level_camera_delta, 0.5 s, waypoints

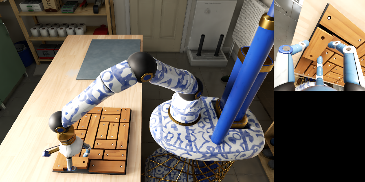R -263 768 408, 0 100 0, 5 0 100, 56, tips 0 -40 147, 29 18 146, -29 18 146. Base. Camera 822, -1 68 73, 100 1 0

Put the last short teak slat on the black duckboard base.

R499513500500500502485t500507498i500495500m500495500 B500500500
